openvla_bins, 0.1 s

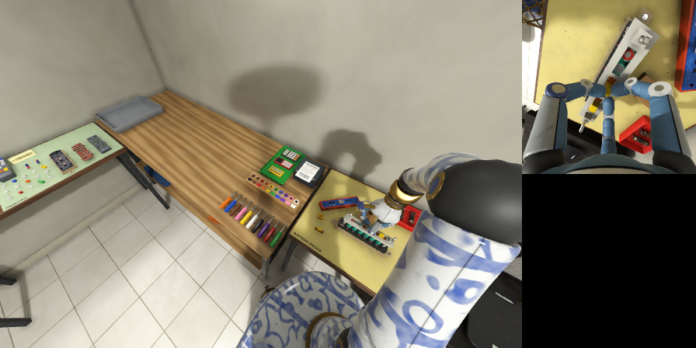R 411 200 659, -8 72 69, 60 -52 61, 11, tips 0 -14 133, 13 5 132, -12 6 133. Base. Camera 1505, 0 -63 -77

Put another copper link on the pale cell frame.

128 128 128 138 134 123 0 128 128 128 128 128 128 128 128 128 128 128 128
